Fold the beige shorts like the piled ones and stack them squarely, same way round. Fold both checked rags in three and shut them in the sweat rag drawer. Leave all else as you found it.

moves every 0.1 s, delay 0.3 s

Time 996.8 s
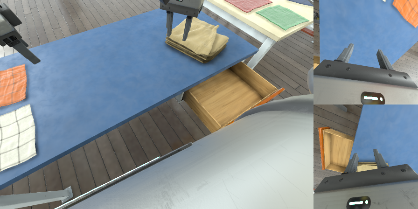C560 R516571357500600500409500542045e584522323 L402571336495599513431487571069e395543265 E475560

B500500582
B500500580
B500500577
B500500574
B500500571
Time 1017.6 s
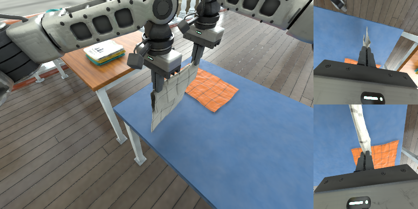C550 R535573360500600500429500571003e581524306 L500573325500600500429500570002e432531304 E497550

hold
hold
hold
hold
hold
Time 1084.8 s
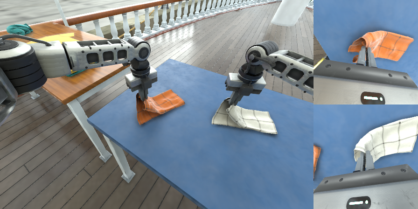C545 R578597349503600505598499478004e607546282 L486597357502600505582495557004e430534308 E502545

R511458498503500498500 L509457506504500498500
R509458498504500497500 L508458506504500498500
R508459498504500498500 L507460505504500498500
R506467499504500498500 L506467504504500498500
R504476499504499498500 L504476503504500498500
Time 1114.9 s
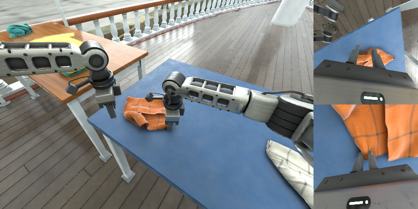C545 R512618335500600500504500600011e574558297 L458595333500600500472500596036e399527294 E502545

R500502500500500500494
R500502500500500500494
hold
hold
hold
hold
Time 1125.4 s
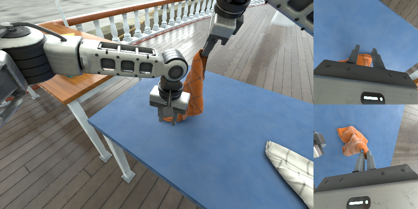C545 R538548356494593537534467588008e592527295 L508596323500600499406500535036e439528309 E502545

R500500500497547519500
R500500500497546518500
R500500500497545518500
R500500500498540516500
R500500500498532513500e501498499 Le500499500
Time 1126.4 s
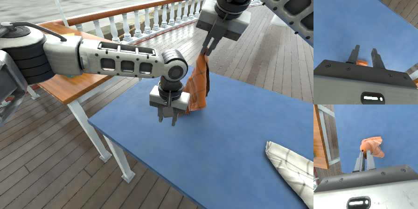C545 R538548356494593537590521462008e591530296 L508596323500600499406500535036e439528309 E502545

R500500499500500500500
hold
R501500500
hold
hold
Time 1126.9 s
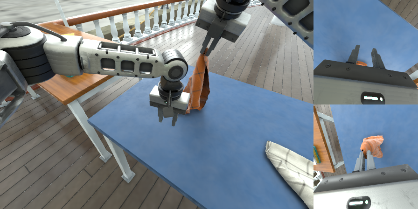C545 R538548356494593537585524454008e591531296 L508596323500600499406500535036e439528309 E502545

hold
hold
hold
hold
hold
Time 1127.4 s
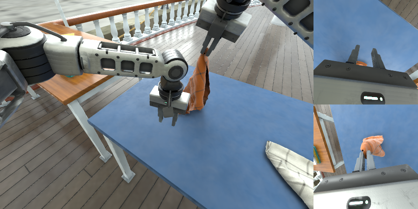C545 R538548356494593537585524454008e591531296 L508596323500600499406500535036e439528309 E502545

hold
R498493499502494496500 L494499503500503500500
R497487499503487493500 L489499506500506500500
R497484499503485492500 L487498506500507499500
R498484499503485492500 L488499506500507500500
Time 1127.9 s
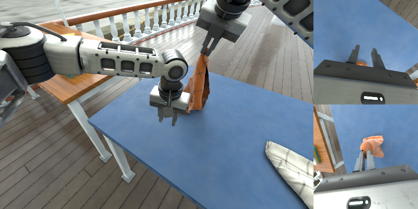C545 R538548356494593537586523455008e591531296 L508596323500600499407500536036e439528309 E502545

R498484498504485492500 L488499506500507500500
R497485498504485492500e502483497 L487499506500507500500
R497485499503485491500e502479496 L487499506501507500500
R498485499503485491500e499484498 L488499506501507500500
R497485499504485492500e500491498 L488499507500507500500
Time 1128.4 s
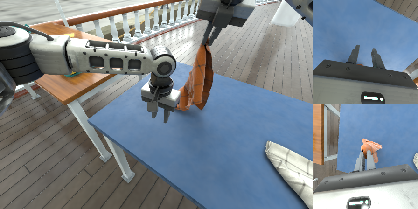C545 R536540355497591542598511482008e589525296 L501595327500600499412501548036e433528308 E502545

R497486498504485492500e500491498 L488499506500507500500
R497486498503485492500 L488499506500507500500
R497485498503485492500 L488500506500507500500
R497486499503485492500 L488500506500507500500
R497486499504485492500 L488500506500507500500
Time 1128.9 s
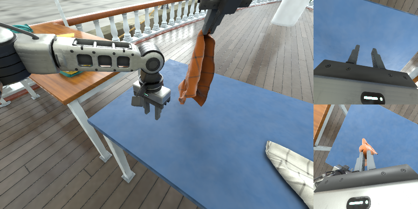C545 R535531355499588547599495512008e589517295 L494595330501600500420500560036e427528307 E502545

R497486498504485492500 L489500506500507500500
R498486498503486492500 L489500506500506500500
R497486498503487492500 L488500506500506501500
R497487498503488491500 L488500507500506501500
R497487498503489491500 L489500507500506500500
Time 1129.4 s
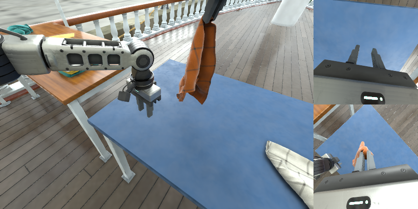C545 R533523354498585553590478538008e589513294 L488595334501600500428501570036e422528306 E502545

R497487499503489491500 L489500506500505500500
R497487499503489491500 L488500506500505500500
R497487498503489491500 L489500506500506500500
R497487498503489491500 L489500506500506500500
R497487498502489491500 L489500506501505500500
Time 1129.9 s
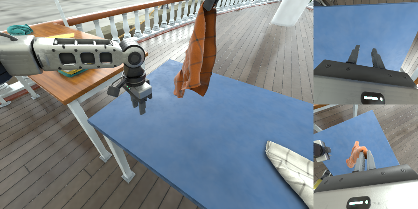C545 R532516353500582557574462556008e587508293 L481595337500600500436500577036e418528305 E502545

R497487498502489491500 L489500507501505500500
R497488497503489491500 L489500506500506500500e495498498
R497488498503490491500 L489500506500506500500e494497497
R497487498503490491500 L489500506500505500500
R496488498503489491500 L489500506500505500500
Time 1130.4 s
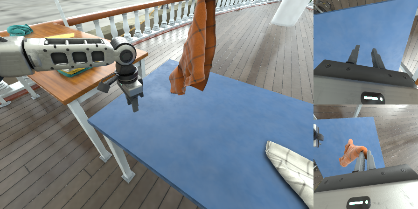C545 R530509352501579561553448567008e585503292 L475595341500600501445500584036e415529303 E502545

R496487497503488491500 L489499506500506500500
R497488497503489491500 L490500506500506500500
R497489498503490492500 L490500506500505500500
R498494499501494495500 L494500504500503500500
R499498500500498499500 L498500501
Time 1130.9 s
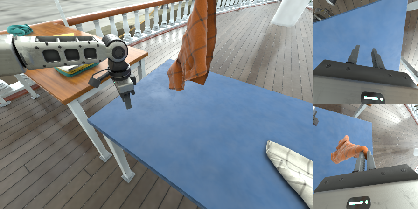C545 R528501350501575566527437572008e584499291 L469594344500600500455500589036e412528302 E502545

R500500500
hold
hold
hold
hold
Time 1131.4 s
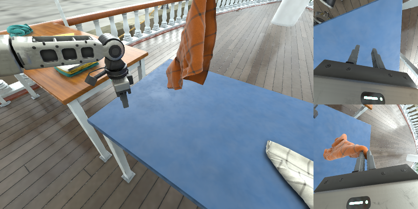C545 R527499350500574567518434573008e583497290 L467594345501600500458500591036e410528301 E502545

hold
hold
hold
hold
hold
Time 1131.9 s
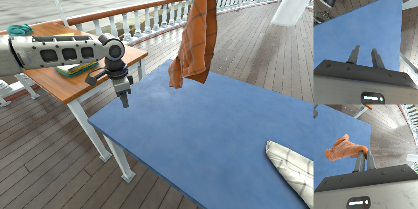C545 R527499350500574567518434573008e583498290 L467594345501600500458500591036e410528301 E502545

hold
hold
hold
hold
hold
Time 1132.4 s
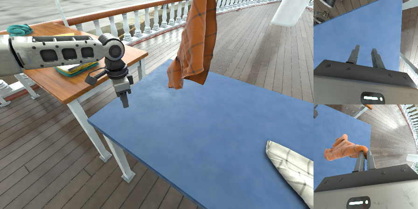C545 R527499350500574567518434573008e583498290 L467594345501600500458500591036e410528301 E502545

hold
hold
hold
hold
hold
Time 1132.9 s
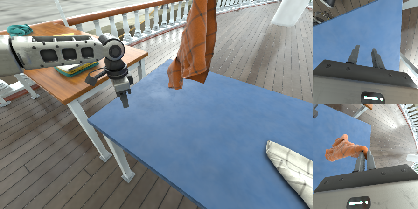C545 R527499350500574567518434573008e583498290 L467594345501600500458500591036e410528301 E502545

hold
hold
hold
hold
hold
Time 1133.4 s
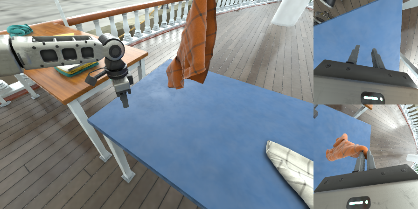C545 R527499350500574567518434573008e583498290 L467594345501600500458500591036e410528301 E502545

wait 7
R497500500500505505500 L495499497500502500500
R494501501499510510500 L490497494500504500500
R492501501498512512500e496496501 L488495493500504500500
R492501501498513513500e497492498 L488496493500504500500
R493500500499513513500e496494499 L489497493500504500500
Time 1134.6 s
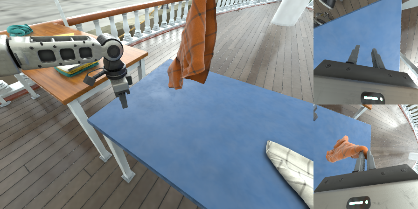C545 R526499350500574567526435572008e583498290 L465594344500600500460500592036e409528301 E502545

R493501500499512512500 L489497493499505501500
R493501500499512512500 L489496494499505501500
R493501501499513512500 L490496494500504500500
R493501501499513512500 L490496494500504500500
R492501500499512513500 L491497495500504500500
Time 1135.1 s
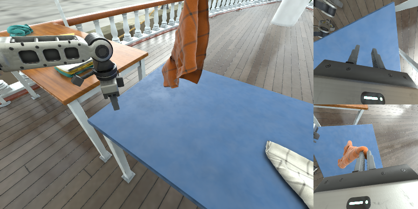C545 R522500350498576565556447564008e581496291 L459592341500600500468500595036e403527297 E502545

R493501500499512513500 L492497495500504500500
R493501500499512512500 L492498495500504500500
R492501501499512512500 L492498495500504500500
R492501501498512512500 L493499496500504500500
R493502500498512512500 L495499497500505500500
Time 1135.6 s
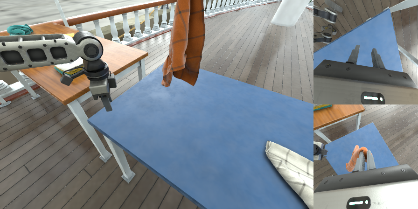C545 R518501350495577564581465548008e578497292 L454590337500600500476500597036e398527293 E502545

R493502500499512513500 L496499496499504500500
R493501500499512513500 L495499497500503500500
R493501500499512512500 L495500497
R492501500499513512500 L496500497500501500500
R492501500498513512500 L497500498
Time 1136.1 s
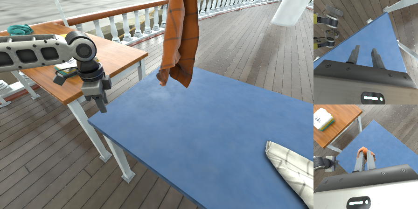C545 R514502351491577563595488528008e576498294 L451590335500600500483500599036e395527291 E502545

R492501501498512512500 L497500498
R493502501497512512500 L496500497500501501500
R493502500497513511500 L496500497
R492501500497513511500 L497500498500501500500
R492501500497513511500 L497500498
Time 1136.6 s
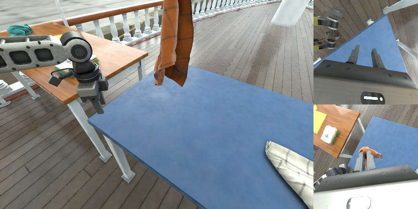C545 R510502351489577563599511504008e573499295 L449590334500600500485500599036e393527289 E502545

R493501500497513511500 L497500497500501500500
R493501500497512512500 L497500497500501500500
R493502500497512512500 L497500498500501500500
R492502500496513511500 L498500499
R492502500496513511500 L498500498499501500500
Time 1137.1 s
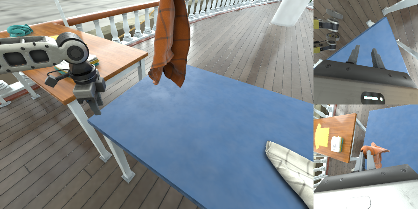C545 R506503351488578561592532478008e570500296 L447590332500600500487500599036e391527288 E502545

R492502500497512511500 L497500498
R493502500497512511500 L498500499500501500500
R492501500497513512500 L498500499
R492501500497513512500 L498500498500501500500
R492502500497512511500 L498500498500501500500
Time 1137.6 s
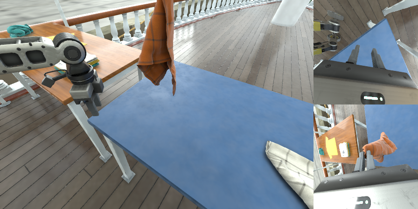C545 R502504351485579559575548455007e567501297 L445590332500600499489500599036e390527286 E502545

R492502500497512511500 L499500499500501500500
R492502500496513511500 L499500500500501500500
R493502499496513511500 L499500500500501500500
R493502499497513512500 L499500499500501500500
R493501500497512511500 L500500499500501500500
